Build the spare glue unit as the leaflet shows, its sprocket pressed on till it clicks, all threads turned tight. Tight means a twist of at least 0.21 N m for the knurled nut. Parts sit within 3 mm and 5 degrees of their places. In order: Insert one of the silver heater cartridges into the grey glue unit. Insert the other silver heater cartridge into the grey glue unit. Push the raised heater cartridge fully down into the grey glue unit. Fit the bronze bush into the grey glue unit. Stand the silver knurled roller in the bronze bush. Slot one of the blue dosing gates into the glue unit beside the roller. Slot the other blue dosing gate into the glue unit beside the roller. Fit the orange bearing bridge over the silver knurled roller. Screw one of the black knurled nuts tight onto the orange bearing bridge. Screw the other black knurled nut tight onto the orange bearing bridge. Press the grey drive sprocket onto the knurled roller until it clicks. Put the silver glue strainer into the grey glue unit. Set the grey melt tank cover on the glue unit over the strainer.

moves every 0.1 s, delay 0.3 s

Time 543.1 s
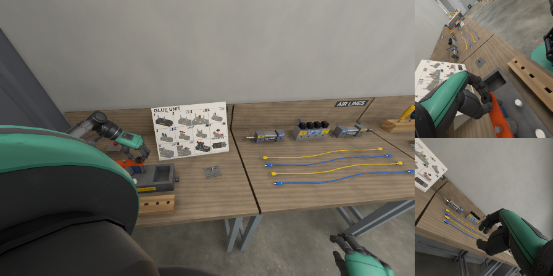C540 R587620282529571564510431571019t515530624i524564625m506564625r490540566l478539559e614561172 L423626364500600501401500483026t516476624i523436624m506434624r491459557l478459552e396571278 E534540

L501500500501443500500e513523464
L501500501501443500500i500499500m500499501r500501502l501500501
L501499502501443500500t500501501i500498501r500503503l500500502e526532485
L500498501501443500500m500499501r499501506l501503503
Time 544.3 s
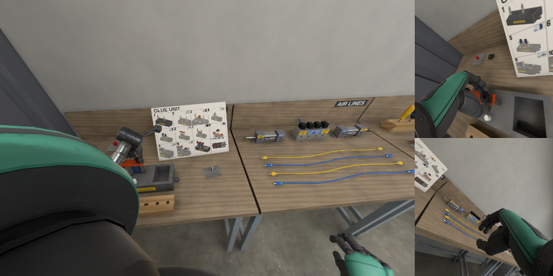C540 R587621282529571564510431571019t515530624i524564625m506564625r490540566l478539559e613561172 L424627364500600500569500427026t515473624i523432625m506432625r490460566l478461559e418598265 E534540

L501500501500555499500l500500498
L501500501500555499500r500500497l500500498
L501500501500555499500r500500497l500500498
L501500501500555499500
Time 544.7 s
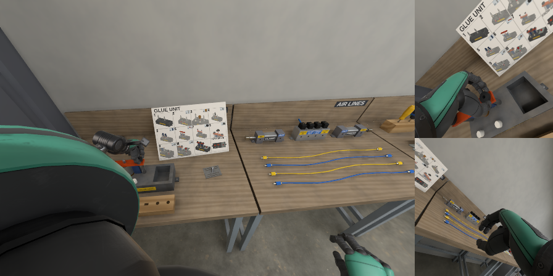C540 R587620283529571565510431571019t515530624i524564625m506564625r490540566l478539559e614561173 L424627364499600499500499400021t516470624i523435625m506433625r490460562l479461556e405586258 E534540

L501500501499556499500t500482494i499505498m500507497r500500498l500500498
L502500501499556499500t500492498i500502499m500503499r500500499l500500499
L502500501499555499500t499500500i500499500m500499500r500500501l500500501
L502499501500523499500t499500500
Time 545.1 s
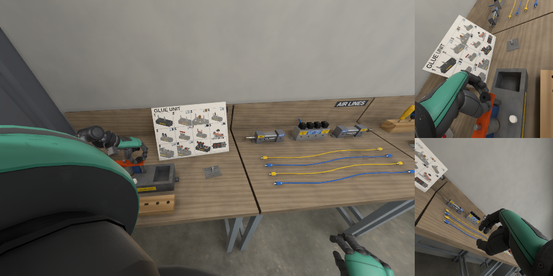C540 R587620283529571565510431571019t515530624i524564625m506564625r490540566l478539559e614561173 L423627364499600500421499439021t516471624i523436625m506434625r490460559l479460554e396573272 E534540

L502499501500479500500t499500500i500497501m500497501
L502500499500452500500t499499499i500497500m500496500
L501500498500445500500t500500499i500496500
L501500499500445500500t501499499i500498500
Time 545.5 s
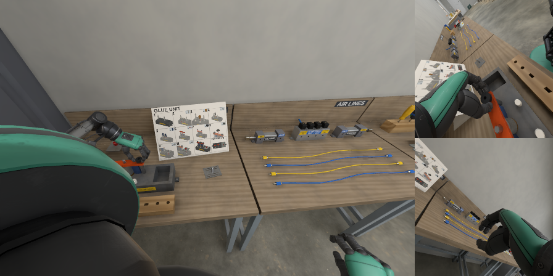C540 R587620282529571564510431571019t515530624i524564625m506564625r490540566l478539559e614561172 L423626364500600501402500483026t517475625i523436624m506434624r490460560l478460554e396571278 E534540

L501499500501445500500e511520465
L501499501501445500500t500501500r500500501l500500501e521530472
L501499501501444500500i500499500r500500503l500500502
L500499501501443500500i500498501m500499501r500499503l500500503
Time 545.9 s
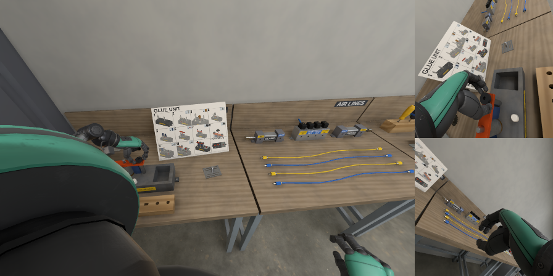C540 R587620283529571565510431571019t515530624i524564625m506564625r490540566l478539559e614561173 L423627364499600500435499424030t516476624i523432625m506430624r490460560l478460554e396575265 E534540

L500499501501443500500r500500504l501501504
L500498501501443501500t499496501i500503501m500504501r500500504
L500498501501443501500i500505500
L501498501501457501500t500496500m500505500
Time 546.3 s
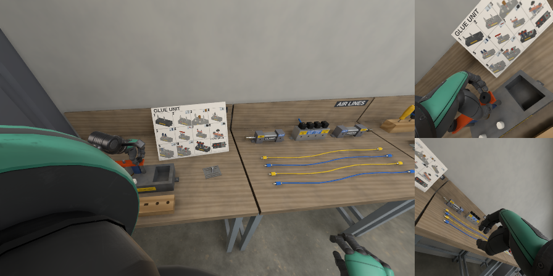C540 R587620282529571565510431571019t515530624i524564625m506564625r490540566l478539559e613561173 L423627364500600499520499402032t516477624i523430625m506430625r490460563l478461557e410591259 E534540

L501498500501479501500t500497499i500503499m500501499
Lt501491497i500505498m500504498r500499498l500499499
L500499499t502484495i499508497m500508496r500500497l501500497
Lt501487496i499507498m500507497
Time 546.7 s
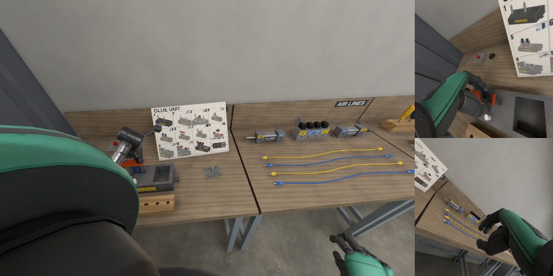C540 R587621282529571565510431571019t515530624i524564625m506564625r490540566l478539559e613561172 L423627364500600500575500434025t515474625i523434626m506433626r490460566l479462559e420599267 E534540

Lm500507498r500500497l501500497
L500499500500505500500t500488497i499507498r500500497l500500497
L500499500499525500500
L500499500499546500500r500500497l500500498e468480475
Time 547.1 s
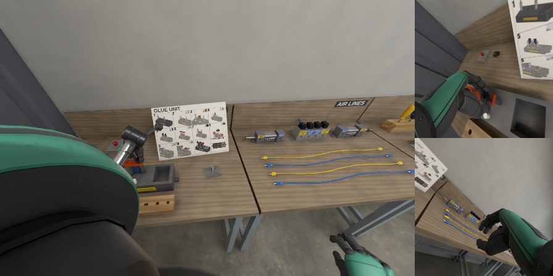C540 R587620282529571565510431571019t515530624i524564625m506564625r490540566l478539559e614561172 L424627364500600500578500438022t516471624i524435625m506434625r490460564l479461557e421599268 E534540

L500500499500554500500t501486496l500499498
L501500499500556499500t501484495i499508498m500508497r500499497
L501500500499556499500t501482495i499509498m499509497
L502501500500556499500t501481494l500499499
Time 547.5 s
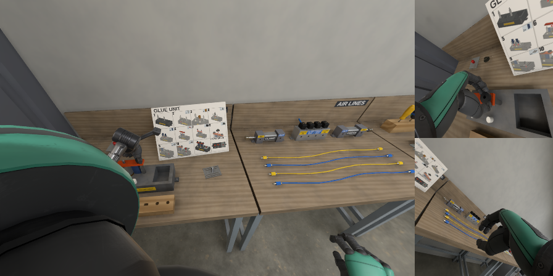C540 R587621282529571565510431571019t515530624i524564625m506564625r490540566l478539559e613561172 L423627364499600499552500414022t515472624i524436625m506434625r491460560l479461554e414595262 E534540

L502500500500555499500r499499498
L501500500500555499500t502481494m500508497l500499499
L501501500500556499500
L502500501499556499500t501488497i499504499m500505498
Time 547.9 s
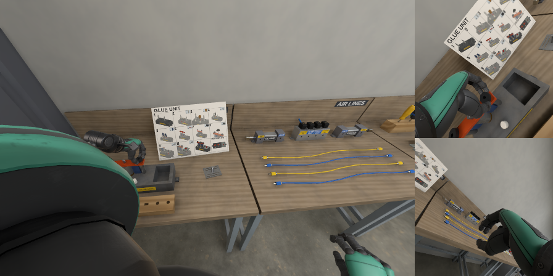C540 R587620282529571565510431571019t515530624i524564625m506564625r490540566l478539559e614561173 L424626364499600499472499404021t514472624i524437625m506435625r491459558l479460552e400581259 E534540

L502500501499556499500t499496499i500501500m500501500
L502500500499546499500t498500500i500499500m500498501r500500501
L502500500500506500500t496500500i500499500m500497501
L502500500500466500500t496500499i500498499m500496500
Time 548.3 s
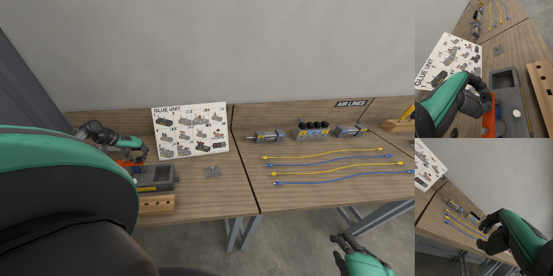C540 R587620283529571565510431571019t515530624i524564625m506564625r490540566l478539559e614561173 L423626364499600500407499464021t518473624i524437625m505436624r490458556l478459551e396571279 E534540

L501500498500447500500t497499499i500497500m500496500
L501500498500444500500t499500499i500496500
L501500499501445500500
L501499500501446500500t501500500i500497500m500499500r500501501l500501501e515523468
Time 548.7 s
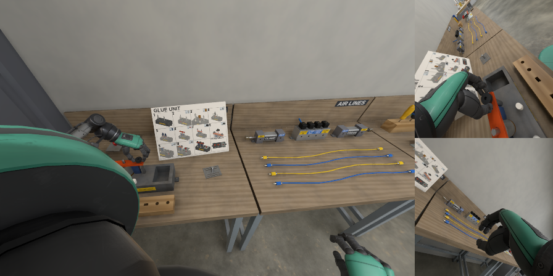C540 R587620282529571564510431571019t515530624i524564625m506564625r490540566l478539559e613561172 L423626364500600500406500467027t515477625i524436625m505434625r490459557l478459551e396572276 E534540

L501499501501445500500r500500503l500501504
L500499501501443500500t501500500i500498500m501499500r500501504l500501503e529534488
L499499501501443500500m501499500l501501506
L500498501501443500500t501498500i500501500m501502500r500501506l501501505
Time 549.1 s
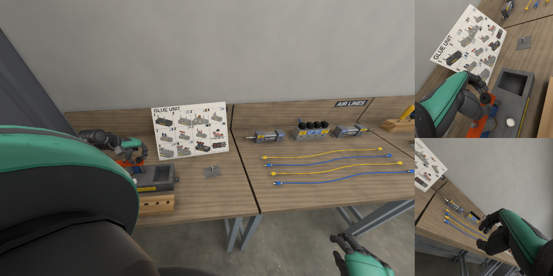C540 R587620283529571565510431571019t515530624i524564625m506564625r490540566l478539559e613561173 L424627364500600500467499405031t514477624i524431625m505431625r490459558l478460552e401582258 E534540

L500498501501443501500t500496500i500503500m500505500
L500498500501450501500
L501498500501489501500i500503500l500500501
L501500500500531501500t500501500i500499500m500501499e478485484
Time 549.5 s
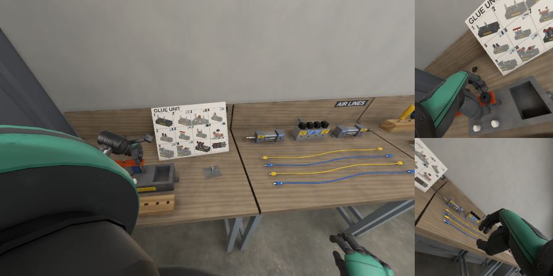C540 R587620282529571565510431571019t515530624i524564625m506564625r490540566l478539559e613561173 L424627364501600499538499407031t515476624i524430625m506430625r490460562l479461557e412593260 E534540

L500500499499551501500t501496499i500501500m500504499r500500499l500500499
L500499498499555500500t501487497i499505499m500507498r500500497l501500497
L501500499500556499500t501480494i499509498m500510497
L503500500500556499500t501483495m500510496r500500497l501499497
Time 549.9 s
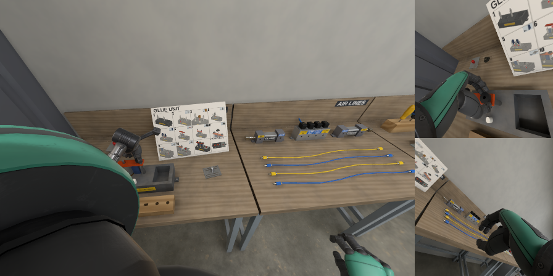C540 R587621282529571564510431571019t515530624i524564625m506564625r490540566l478539559e613561172 L423627364499600500553500415025t515473624i524433625m506433625r490460566l479461560e414595261 E534540

L504500500500555499500t498485495r500500497l501499497
L502500501499555499500t496484495i499508498m500511496
L502499500499556498500i499507498r500500497l500500498
L502499500500557498500t494487497i499505499m501507498
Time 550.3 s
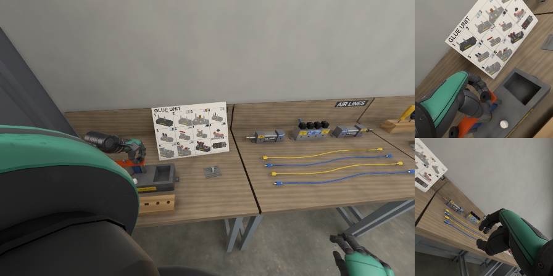C540 R587620283529571565510431571019t515530624i524564625m506564625r490540566l478539559e614561173 L424627364499600500474499403020t519469623i524435625m506434625r490460563l479461557e401581259 E534540

L502500500500557499500t496496499i500501500m501502499r500499500l500500501
L500499501500551499500t497501500i500496501m500499500r500500502
L500499503500525499500t496504500i501495501m499497500
L500499504500498500500i500495500m500497500
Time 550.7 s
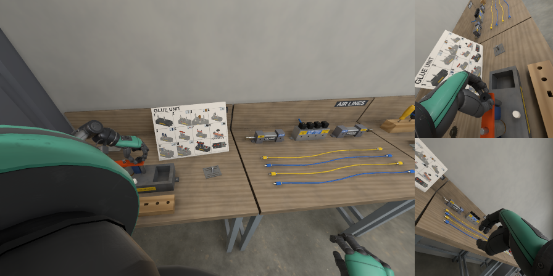C540 R587620282529571565510431571019t515530624i524564625m506564625r490540566l478539559e614561173 L424627363500600500412499453016t523469623i523439624m505436625r490460559l479460554e396573273 E534540

L499499503500485500500t493505501i500496500m500497500
L499499502501481500500m500498500
L501500501500481500500t493502500
L501501500500479500500
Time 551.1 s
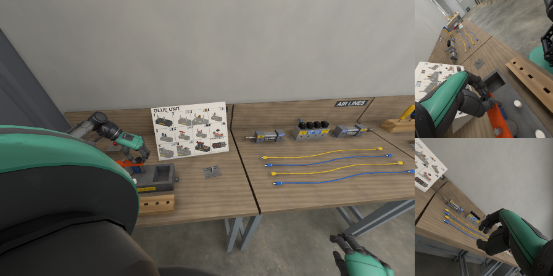C540 R587620282529571565510431571019t515530624i524564625m506564625r490540566l478539559e613561172 L424626363500600500401500487021t527470623i523434624m505434625r490460561l479460555e396570281 E534540

L501501500500466501500
L501501500500453501500
L501500499501447500500t499498500
L501499499501447500500t501497499e514522467
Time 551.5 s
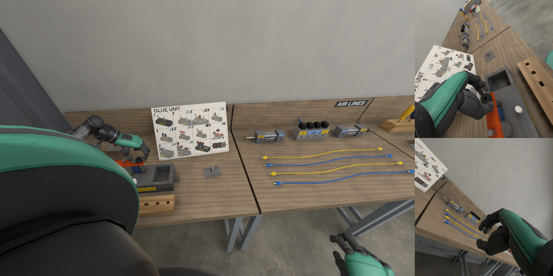C540 R587620282529571565510431571019t515530624i524564625m506564625r490540566l478539559e614561172 L424626364500600500408500462028t520475624i523432625m505432625r490460561l479460555e396573275 E534540

L500499500501446500500t501498500m500498500r500500501l500500501
L500499502501445501500t499501500i500498500m501498500r500500502l500500502e527532488
L500499502501444501500t499502501m501498500
L500499501501444501500t496502501i500500501m501501501r500500504l500501503
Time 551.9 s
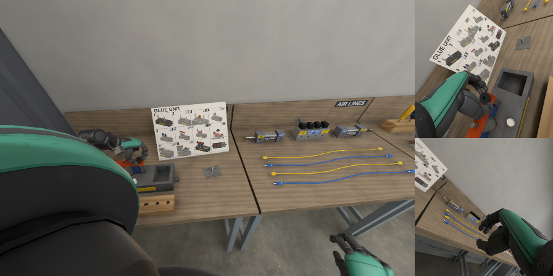C540 R587620283529571565510431571019t515530624i524564625m506564625r490540566l478539559e614561173 L424627364500600499457499410027t518474623i523432625m505432625r490460561l479460555e399579261 E534540

L500499500501444501500t497498501i500502501m500504501
L500499500500446501500
L501498500500465501500t499500500i501500500m500501500
L501499500500486501500t500494498i500503499m500503498r500499499e506503511
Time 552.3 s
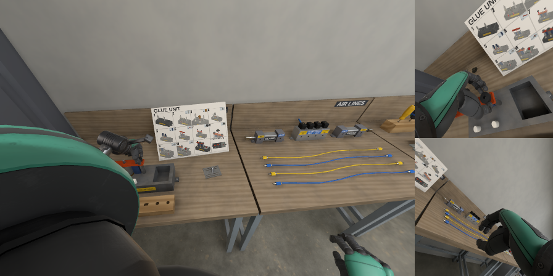C540 R587621282529571565510431571019t515530624i524564625m506564625r490540566l478539559e613561172 L423627364500600500537500407030t517475624i523431625m506430625r490460564l479461558e411593259 E534540

Lt501486496i499506498m500507497r500500497l501499498
Lt501489498i499505499m500506498
Lt501493498i500502499m500504498r500500497l501499497
Lt501491498i500503499m500505498r500500497
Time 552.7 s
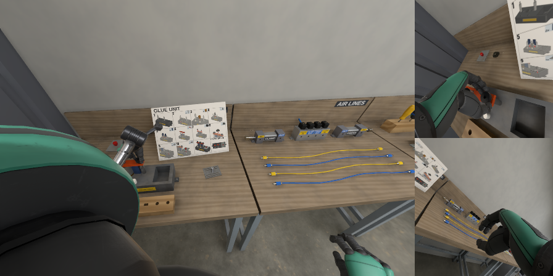C540 R587621282529571564510431571019t515530624i524564625m506564625r490540566l478539559e613561172 L423626364500600501579501438025t515473624i524433625m506433625r490460565l478461559e421599268 E534540

L500500500499511500500t501489497i500505499m500506498l500500498
L500500500499532500500r500500497l500500498
L500500500499549500500t500487497i499506499m500507498l500500498
L501500500500555499500t498485496i499508498m500507498r500500497l500499498
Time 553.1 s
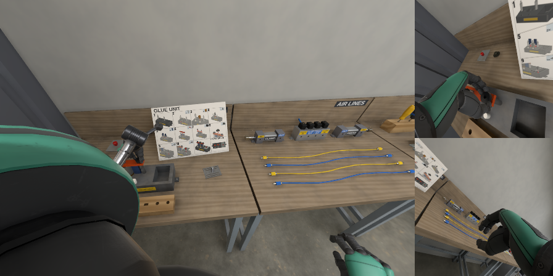C540 R587620282529571565510431571019t515530624i524564625m506564625r490540566l478539559e613561172 L424627364499600500577500436023t515472624i524434625m506433625r491460562l479460556e420598267 E534540

L502501500500556499500t496484495i499509497m500507497l500499498
L501501500500556500500t495484494m500510496r499499498l500499498
L501501500500556499500t493485495i499508498l500499498
L500500500499556499500t490485495i499505499
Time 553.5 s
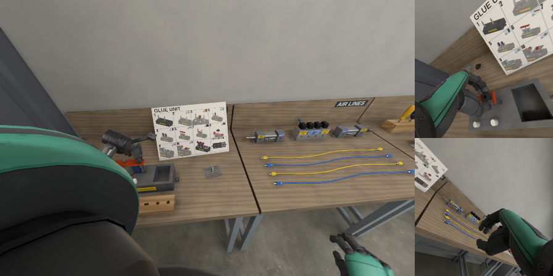C540 R587620283529571565510431571019t515530624i524564625m506564625r490540566l478539559e614561173 L424627364500600499527499404020t519469624i524435625m506434625r491460559l479460554e410591259 E534540

L497500501500555499500i499501500r500499499
L497500501500556499500t495486495i499503499m500510497
L496500503500556499500t494490497i500502500m500508498
L496499505500556499500t492501500i501496501m500501499r500500503l501501502
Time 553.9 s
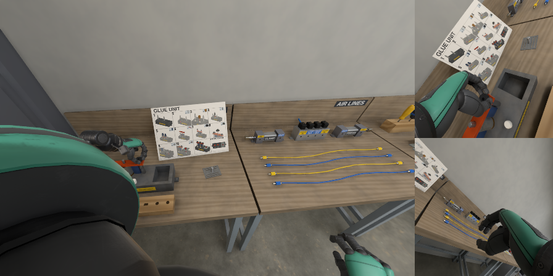C540 R587621283529571565510431571019t515530624i524564625m506564625r490540566l478539559e613561173 L424627364499600500448499415012t523465622i523441623m505436624r490459557l478459552e397577262 E534540

L497499505499535500500t490515504i501489503m501494501r500501504l501502505
L497500504500492501500t489523505i501487502m501490501r500501508l501502507
L497500504500458501500t485527506
L495501503500446500500t482529505m500495501l500500504
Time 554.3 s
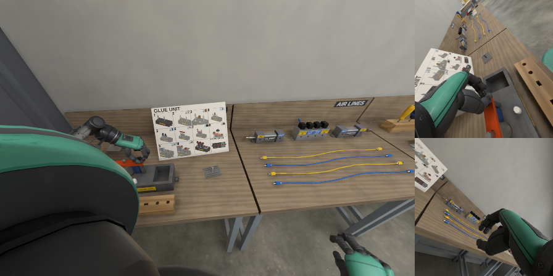C540 R587620283529571565510431571019t515530624i524564625m506564625r490540566l478539559e613561173 L424626363500600501401501487000t529454619i523441623m506439624r490459558l479459552e396570283 E534540

L494502502500444500500t480529504r500500502l500500502
L493504502500445500500t481527502e508516463
L497502501500446500500t493506500e518526471
L500499501501445501500t503493500
